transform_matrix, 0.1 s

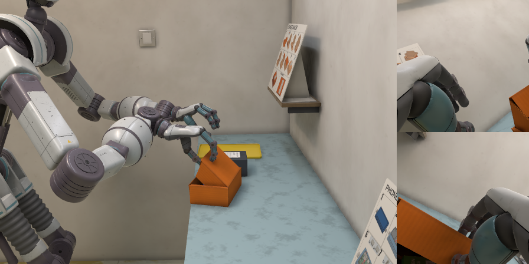R 674 -105 904, 48 -16 -87, 82 -29 50, 28, tips 21 34 152, 30 82 154, 5 82 154. L 704 134 951, 65 -45 -61, -50 35 -79, 27, tips 21 -34 153, 29 -81 155, 6 -82 155. Base. Camera 604 -1655 1388, 3 97 -24, 100 -4 -3
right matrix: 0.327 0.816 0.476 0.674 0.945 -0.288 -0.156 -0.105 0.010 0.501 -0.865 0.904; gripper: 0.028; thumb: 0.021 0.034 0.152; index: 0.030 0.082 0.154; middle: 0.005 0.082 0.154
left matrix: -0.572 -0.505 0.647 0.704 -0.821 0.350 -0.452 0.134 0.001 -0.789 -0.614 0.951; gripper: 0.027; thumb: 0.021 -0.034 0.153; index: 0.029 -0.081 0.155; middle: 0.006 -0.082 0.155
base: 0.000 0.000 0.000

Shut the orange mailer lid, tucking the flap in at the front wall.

right matrix: 0.328 0.817 0.474 0.661 0.944 -0.288 -0.158 -0.100 0.008 0.499 -0.866 0.890; gripper: 0.014; thumb: 0.021 0.037 0.152; index: 0.030 0.078 0.153; middle: 0.005 0.080 0.153
left matrix: -0.572 -0.502 0.648 0.704 -0.820 0.350 -0.452 0.134 0.000 -0.791 -0.612 0.951; gripper: 0.028
